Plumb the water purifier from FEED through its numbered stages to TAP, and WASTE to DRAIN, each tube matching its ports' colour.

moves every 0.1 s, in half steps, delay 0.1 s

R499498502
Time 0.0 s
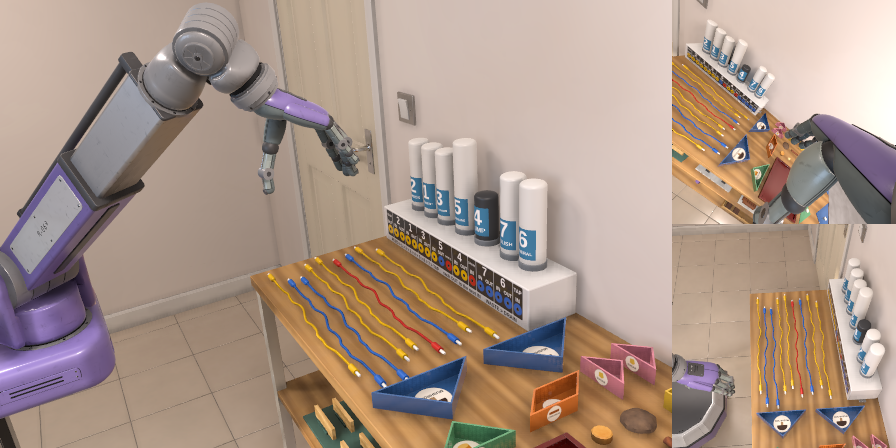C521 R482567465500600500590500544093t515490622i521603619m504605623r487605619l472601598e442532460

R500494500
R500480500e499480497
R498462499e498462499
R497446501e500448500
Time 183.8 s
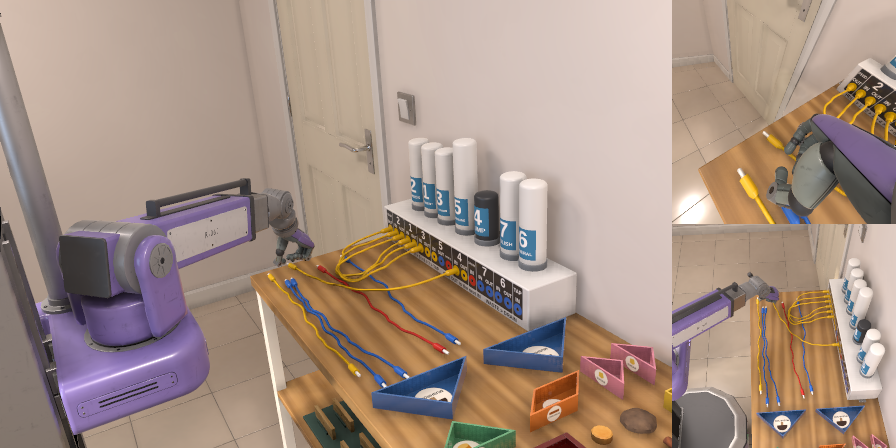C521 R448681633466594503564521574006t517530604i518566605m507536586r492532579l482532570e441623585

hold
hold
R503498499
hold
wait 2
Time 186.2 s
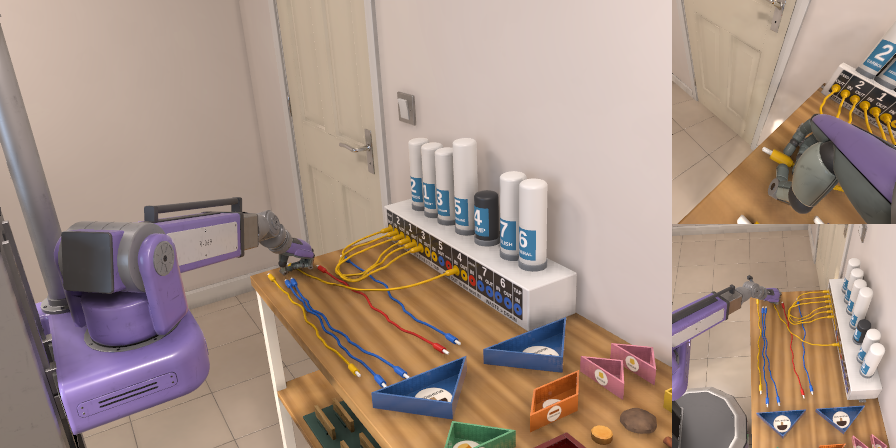C521 R451691642483596522579500561000t518534604i518561604m507536586r492532579l482532570e432635589

Rt500502499i501496498r500499499
Rt502513493i503487491m500499497r500499496l501499498
Rt503522485i505479483m500498496l501499496
Rt503523484i505479482m500498496r500499496
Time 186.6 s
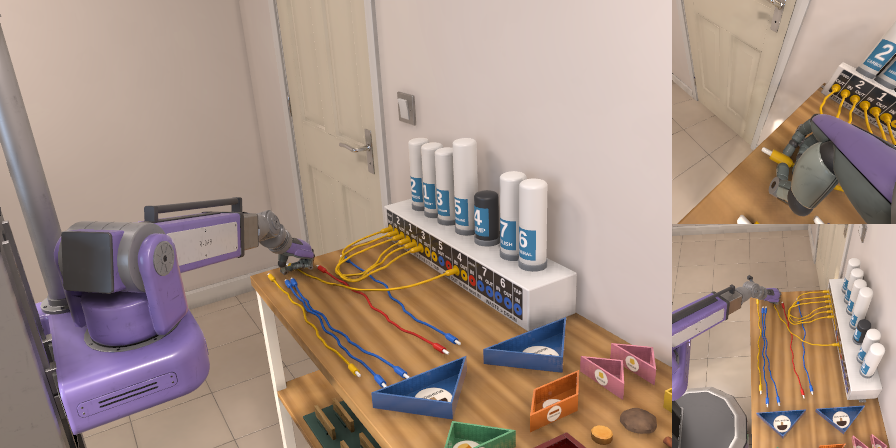C521 R451691642483596522579500561000t518535603i519559604m507536586r492531578l482532570e433636589

Rt502521487i504481486m500498496r500499496l502499496
Rt501517490i503485491m500498496r500499496l502500496
Rt501513493i502489495m500499496r500499496l501500496
Rt501515490i502486492m500499496r500499496l501499496
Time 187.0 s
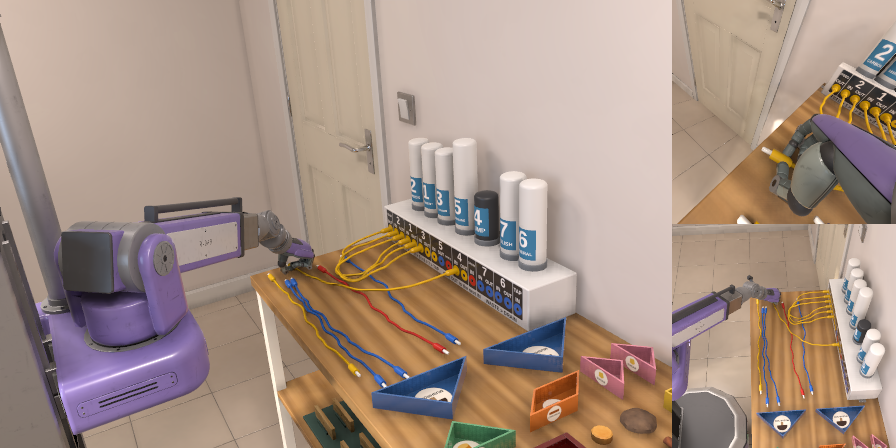C521 R451691642483596522579500561000t518536604i519558603m507533580r492530573l484531564e433635589

Rt502518487i504483488m500499496r500499496l500499496
Rt503520485i505481486m500499496r500499496l500499496
R501498498t503524482i505478482m500499496r500499496
R501494498t504526479i506477480m500499496r500499496l500501498
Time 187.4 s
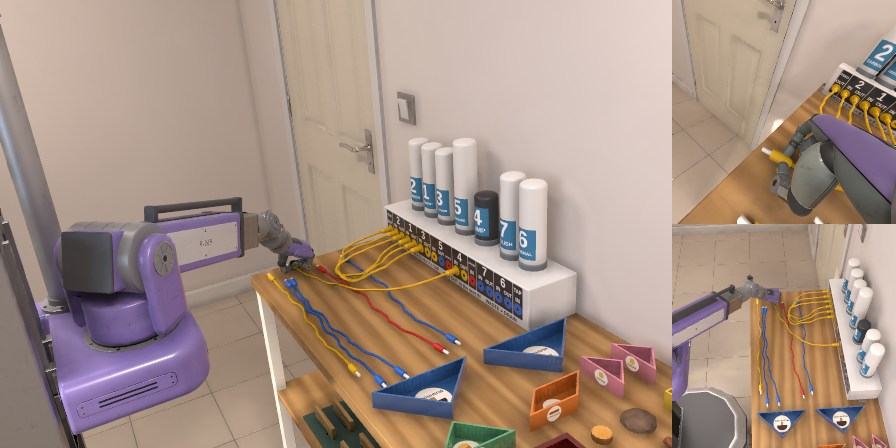C521 R451691642483596522579500561000t518536604i519558603m507532576r492529569l484530559e433635589

R501484498m500500496r500500496
R501472498t503523481i505480484m500500497r500500496l500501499
R503458497500502500500t503519485i504484489m500500496r500500496l500500498
R508446495500506500500t502515488i503488492r500500496l500500498
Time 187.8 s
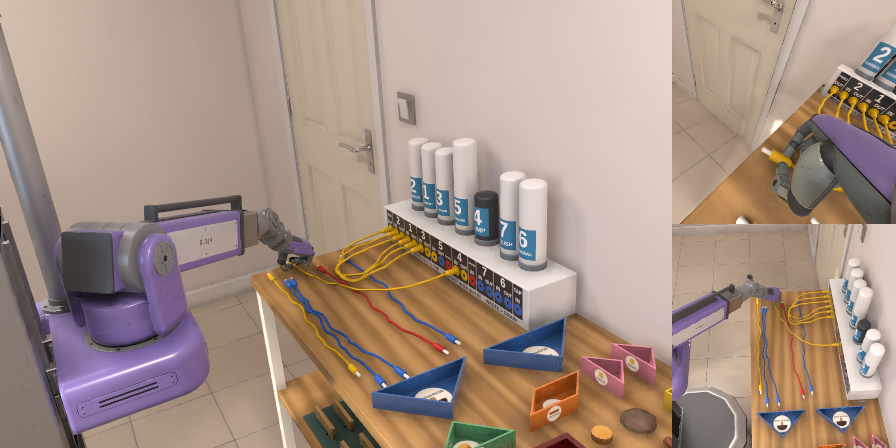C521 R451687642483596522579500561000t518536605i519557603m507532571r492528565l483531556e433632588

R521442491499516502500t501513490i502489494
R535446486499528504500r500501499l501500501
R551456479498540506500
R564466473497552507500t501514490i500486491m500501501l501500502
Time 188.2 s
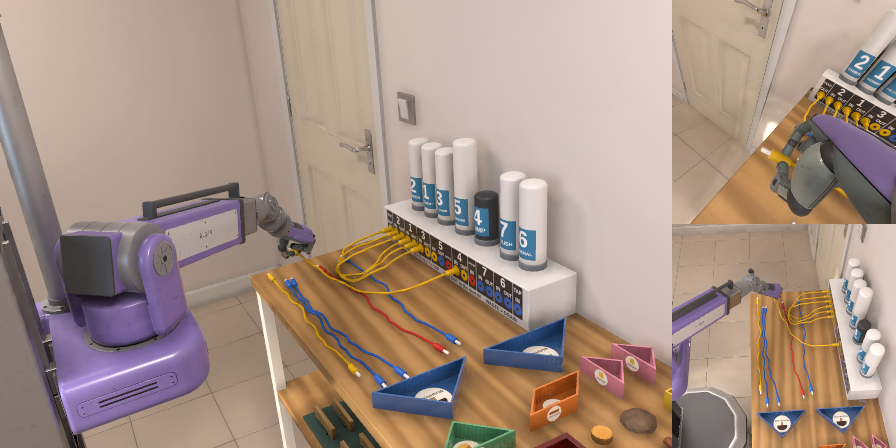C521 R456677641484596523586502550000t518537604i522558604m507532569r492528563l483531555e434623588

R571476469496558509500t503517487i500484488
R576482469496562509500t503519484i501482486l500500502
R576488469497562507500t504521482i504480484
R576494469499562508500t504524480i505478483
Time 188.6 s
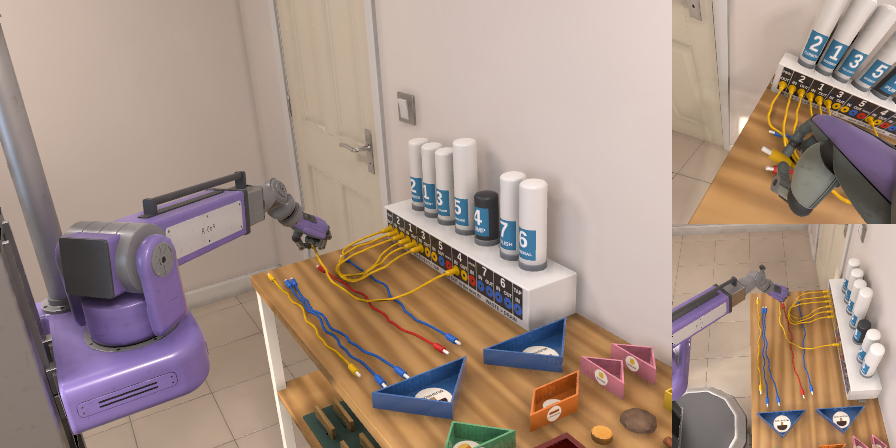C521 R470673635488596527599509515000t518537604i519558604m507532570r492529564l483531556e441619591

R576498469499562508500t504526478i506477481
R576500469501562509500
R578498470501562509500t503526477
R578498470503562510500
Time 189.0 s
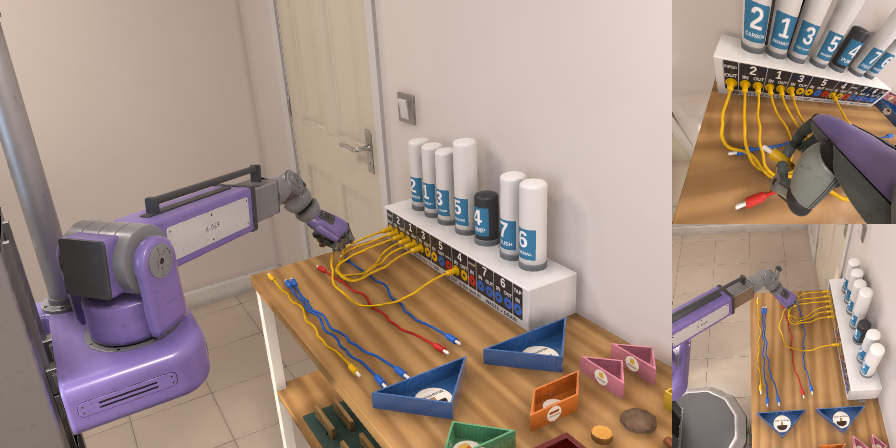C521 R482673630493595530597514480000t519537604i519557603m507532570r492529564l483531556e448618595

R575500471503562508500
R575500471503562508500
R575502471504560506500
R575502471506560507500
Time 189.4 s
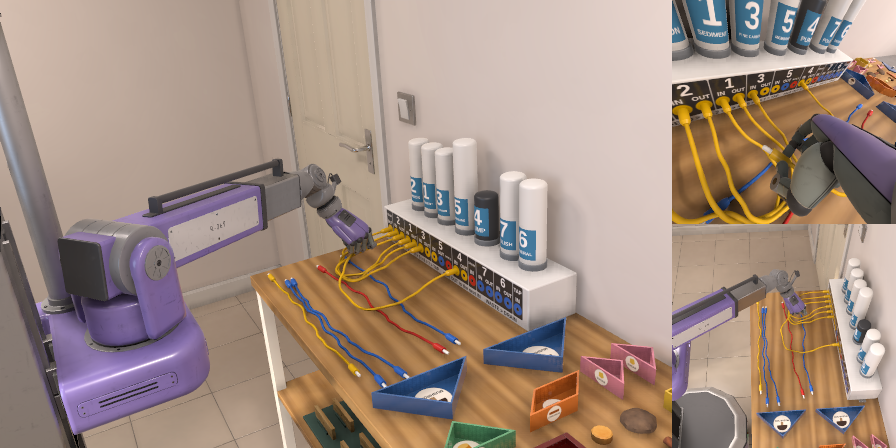C521 R497673625500594534580520443000t519537604i519558603m507532570r492529564l483531556e461617599

R575508473507558505500
R572510478505552504500
R569516488503540503500
R563522498503528503500
